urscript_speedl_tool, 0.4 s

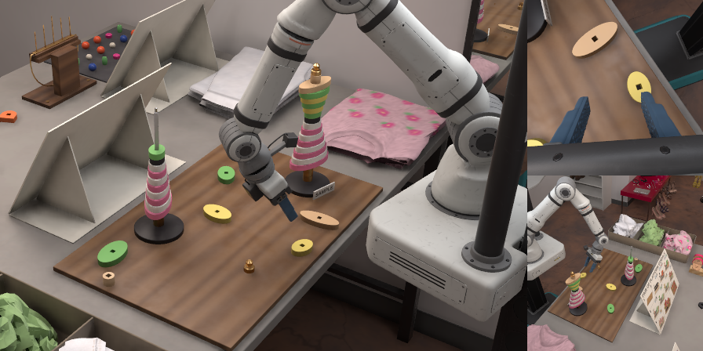R 83 1031 1550, 42 87 26, 52 1 -85, 58. Camera 1144, 2 52 85, 100 -4 0

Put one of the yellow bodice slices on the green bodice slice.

speedl(in_tool([-0.004, 0.085, 0.089, 0.30, 0.00, -0.51]), a=5)
rq_move(121)
